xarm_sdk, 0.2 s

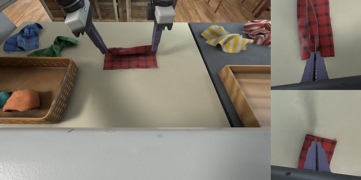R 529 -82 837, 5 0 -100, -100 -9 -5, 3. L 512 132 838, 7 -25 -97, -99 -9 -5, 3. Base. Head 0 60. Camera 137 0 1146, 50 0 -87, 0 -100 0
right.set_servo_cartesian([529.1, -81.7, 837.2, -177.2, -0.4, -85.1])
right.set_gripper_position(18)
left.set_servo_cartesian([511.7, 131.9, 838.4, -176.9, -14.9, -85.9])
left.set_gripper_position(22)
base.move(0.0, 0.0, 0.0)
head.move(0.0, 59.9)

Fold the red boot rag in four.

right.set_servo_cartesian([544.0, -80.7, 850.2, -176.7, -0.4, -85.1])
right.set_gripper_position(0)
left.set_servo_cartesian([525.7, 133.8, 853.4, -176.8, -14.8, -85.8])
left.set_gripper_position(36)
base.move(-0.1, 0.0, 0.0)
